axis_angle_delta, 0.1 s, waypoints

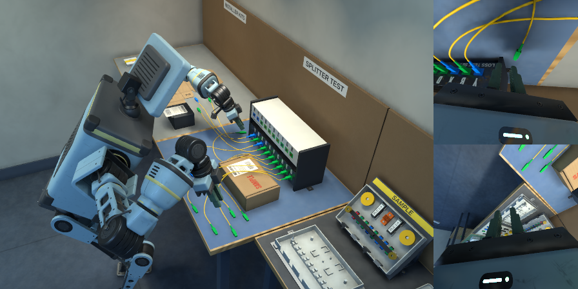R 449 -417 271, 37 -10 -92, 29 96 1, 19. L 610 287 64, 50 0 -86, 0 100 0, 19. Base. Camera 391 -1278 1149, 5 79 -61, 100 -6 0

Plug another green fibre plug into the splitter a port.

right position: -0.1 0.0 0.0; rotation: -0.51 -0.23 0.83 0.4
left position: -0.3 2.3 -1.5; rotation: 0.61 0.30 0.74 0.1
base: 0.0 -0.1 0.0
